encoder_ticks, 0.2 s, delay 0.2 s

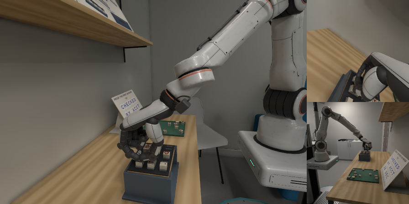R joints -39 10 117 -62 35 72, 562 305 106, 6 1 -100, 100 -1 6, 0, tips 24 57 155, 26 75 157, 9 61 106, -14 57 94, -31 55 84. Torso joints 440. Base. Camera 418 679 379, 24 -94 -24, -97 -24 -3
1609,2159,3379,1342,2450,2867,0,24,57,155,26,75,157,9,61,106,-14,57,94,-31,55,84,440,0,0,2048

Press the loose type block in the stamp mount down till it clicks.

1608,2174,3390,1311,2434,2912,0,26,64,151,28,67,153,9,61,99,-14,57,88,-29,56,79,440,0,0,2048
